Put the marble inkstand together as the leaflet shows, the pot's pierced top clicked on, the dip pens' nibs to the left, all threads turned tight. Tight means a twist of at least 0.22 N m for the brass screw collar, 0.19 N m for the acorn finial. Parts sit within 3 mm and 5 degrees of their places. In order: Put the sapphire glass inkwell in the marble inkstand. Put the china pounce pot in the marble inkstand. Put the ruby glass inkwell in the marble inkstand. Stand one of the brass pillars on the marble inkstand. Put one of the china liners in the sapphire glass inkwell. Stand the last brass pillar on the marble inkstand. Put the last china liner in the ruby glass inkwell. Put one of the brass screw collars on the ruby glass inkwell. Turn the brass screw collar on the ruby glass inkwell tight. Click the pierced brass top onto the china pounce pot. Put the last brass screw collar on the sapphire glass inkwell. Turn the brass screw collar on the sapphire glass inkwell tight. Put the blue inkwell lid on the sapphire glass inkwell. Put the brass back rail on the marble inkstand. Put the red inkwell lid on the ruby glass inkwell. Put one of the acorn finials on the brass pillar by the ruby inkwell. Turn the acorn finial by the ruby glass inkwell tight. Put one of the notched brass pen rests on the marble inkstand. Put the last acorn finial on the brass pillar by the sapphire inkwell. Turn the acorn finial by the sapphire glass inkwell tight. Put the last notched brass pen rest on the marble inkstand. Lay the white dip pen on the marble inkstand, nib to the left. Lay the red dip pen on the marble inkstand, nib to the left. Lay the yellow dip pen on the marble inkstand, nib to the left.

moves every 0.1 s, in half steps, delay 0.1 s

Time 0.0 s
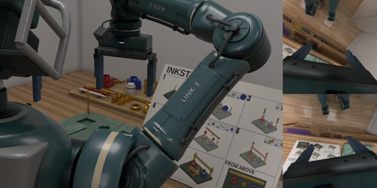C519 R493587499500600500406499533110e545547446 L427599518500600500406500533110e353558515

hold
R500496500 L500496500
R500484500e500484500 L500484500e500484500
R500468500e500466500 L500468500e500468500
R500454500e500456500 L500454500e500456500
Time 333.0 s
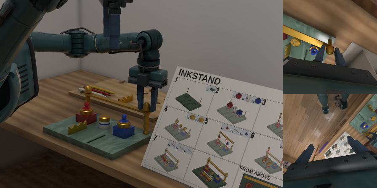C519 R485560502500600501482499598110e465520432 L508632590499600499593500463025e449592634

hold
hold
L500500500500500500496
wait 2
L500500500500526500500
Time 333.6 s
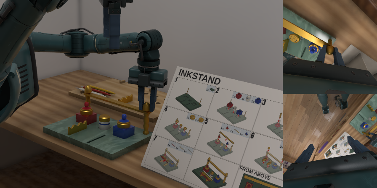C519 R485560502500600501482499598110e465520432 L508632590499600499594500466024e449592634

L500500500500548500510
L500500500500538500509
hold
hold
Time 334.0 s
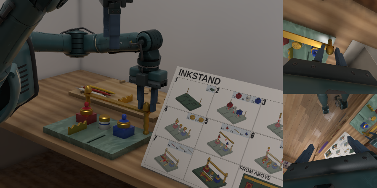C519 R485560502500600501482499598110e465520432 L508632590499600499584500446033e449592634

hold
hold
L500500500500476500500
L500500500500454500488
L500500500502464499500
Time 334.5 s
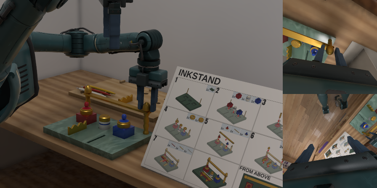C519 R485560502500600501482499598110e465520432 L508632591499600499591500460031e449592634

hold
L499500498500498500500
hold
L499500498500500500496
hold
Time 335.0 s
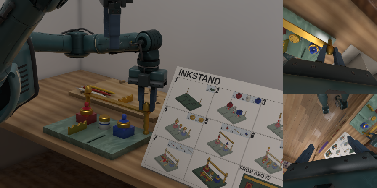C519 R485560502500600501482499598110e465520432 L508632591500600500594500466024e449592634

hold
L499500498498526501500
L499500498498546501510
L499500498500538500509
L500500500
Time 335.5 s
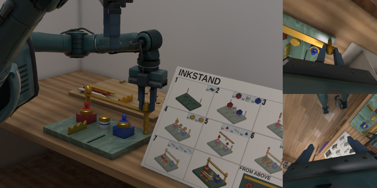C519 R485560502500600501482499598110e465520432 L508632590499600499586500448033e449592634

hold
hold
hold
L500500500500476500500
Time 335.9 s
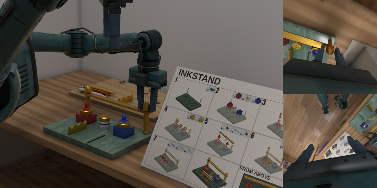C519 R485560502500600501482499598110e465520432 L508632590500600500584500446033e449592634

L501500502497454499488
L501500502497462499500
L500500500500484500500
L500500500
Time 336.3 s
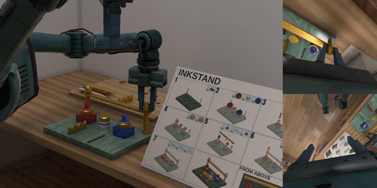C519 R485560502500600501482499598110e465520432 L508632591500600499594500466024e449592634

hold
L500500500500502500497
L500500500500502500497
L500500500500500500497
L500500500500500500497
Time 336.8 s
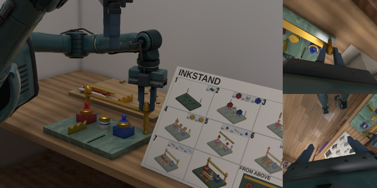C519 R485560502500600501482499598110e465520432 L508632591500600499594500466024e449592634

L500500500500504500497
L500500500500526500497
L500500500500544500509
L500500500500536500500
hold
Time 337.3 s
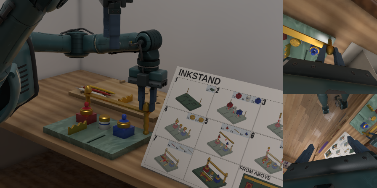C519 R485560502500600501482499598110e465520432 L508632591500600499585500448033e449592634

hold
hold
hold
L500498500500474500500
L500498500500454500488
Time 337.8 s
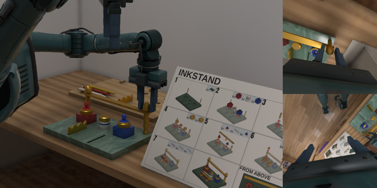C519 R485560502500600501482499598110e465520432 L508632591500600499585500447033e449592634

L499500498500464500500
hold
L500500500
L500500500501500502500
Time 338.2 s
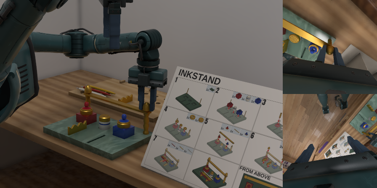C519 R485560502500600501482499598110e465520432 L508631591500600499594500466024e449592634

hold
hold
L500500500500524500500
L500500500500546500509
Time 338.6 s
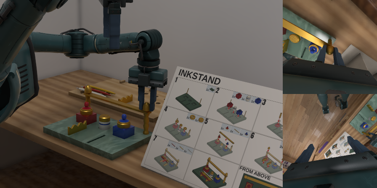C519 R485560502500600501482499598110e465520432 L508631591500600499594500465024e449592634

L500500500500538500500
hold
hold
L500500500500500500500
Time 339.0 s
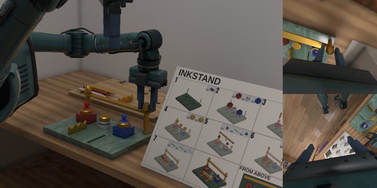C519 R485560502500600501482499598110e465520432 L508631591500600500584500446033e449592634

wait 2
L500500500500474500500
L500500500500454500488e500498500
L499500498500464500500
L500500500500486500500
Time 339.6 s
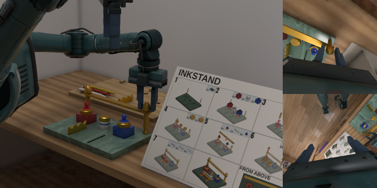C519 R485560502500600501482499598110e465520432 L508631590499600500593500463026e449592634

hold
hold
hold
L500500500500532500500
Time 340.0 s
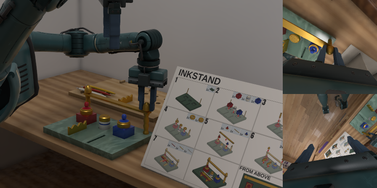C519 R485560502500600501482499598110e465520432 L508631590500600500594500466024e449592634

L500500500500566500500
L498500501500582500500
L497500499500584500500
L497500499498584501500
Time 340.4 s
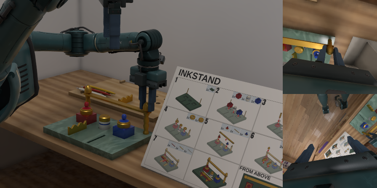C519 R485560502500600501482499598110e465520432 L508631590500600500565500424024e449591635

L498500501498578501510
L498500501500550500509
L500500500500520500500
L500500500
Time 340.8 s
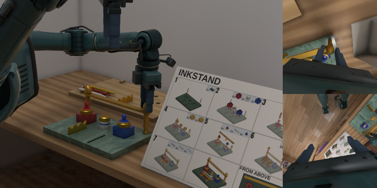C519 R485560502500600501482499598110e465520432 L508631590499600499532499405034e449590635

hold
hold
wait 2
L500500500502456499500
L500500500502412499500
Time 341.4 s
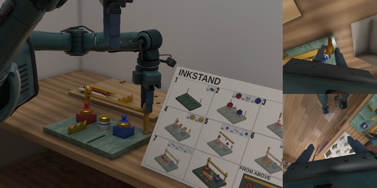C519 R485560502500600501482499598110e465520432 L508631590500600499542500409033e449590635

L500502500502392499500
L500502500500390500500
L500502500500390500500
L502500499500390500500
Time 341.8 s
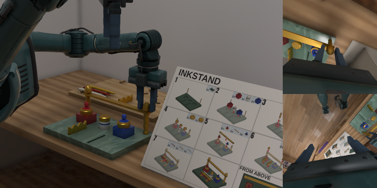C519 R485560502500600501482499598110e465520432 L508632591500600500594500466033e449592634

L502500499500392500500e502502499
L500500500500398500484
L498500501500432500500
L500500500
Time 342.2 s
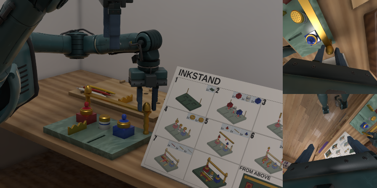C519 R485560502500600501482499598110e465521432 L508632590500600500595500531033e449593634

hold
hold
L500500500500500500500
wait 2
L500500500500542500490
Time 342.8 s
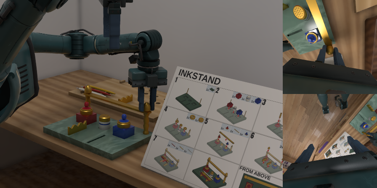C519 R485560502500600501482499598110e465521432 L508632590500600500595501533024e449593634

L500500500500582500500
L500500500500602500500
L500500500500604500500
L500500500500608500500
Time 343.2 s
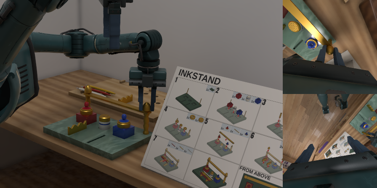C519 R485560502500600501482499598110e465521432 L508632590500600500598500479025e449592634

L500500500500602500500
L500500500500572500500
L500500500500542500500
L498500501500528500500
